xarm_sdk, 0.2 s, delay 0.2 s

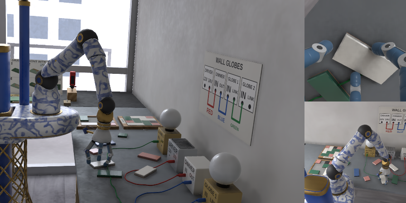R 296 -359 27, -10 -3 -99, 94 34 -10, 63, tips 0 -45 147, 31 18 149, -31 18 149. Base. Camera 114 -1829 638, 26 94 -22, 97 -25 8
arm.set_servo_cartesian([295.7, -358.6, 26.6, -174.1, -0.1, 109.9])
arm.set_gripper_position(374)
arm.move_thumb(0.0, -45.3, 146.8)
arm.move_index(31.3, 18.3, 149.2)
arm.move_middle(-31.3, 18.4, 149.3)
base.move(0.0, 0.0, 0.0)

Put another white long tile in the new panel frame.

arm.set_gripper_position(237)
arm.move_thumb(0.0, -45.1, 146.8)
arm.move_index(15.2, 8.7, 147.0)
arm.move_middle(-14.6, 8.7, 146.7)
